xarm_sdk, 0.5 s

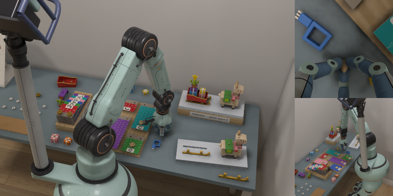R 316 -183 19, -1 0 -100, 98 20 -1, 6, tips 0 -11 146, 10 6 146, -10 5 146. Base. Camera -800 -402 1354, 69 18 -70, 25 -97 -1
arm.set_servo_cartesian([315.7, -183.3, 18.6, -179.4, -0.2, 101.3])
arm.set_gripper_position(39)
arm.move_thumb(0.0, -10.7, 145.7)
arm.move_index(10.3, 5.7, 145.7)
arm.move_middle(-9.9, 5.4, 145.8)
base.move(0.0, 0.0, 0.0)

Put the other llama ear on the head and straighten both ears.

arm.set_gripper_position(167)
arm.move_thumb(0.0, 15.0, 128.3)
arm.move_index(-21.7, -12.3, 117.7)
arm.move_middle(22.3, -12.6, 117.6)
base.move(0.0, 0.1, 0.0)
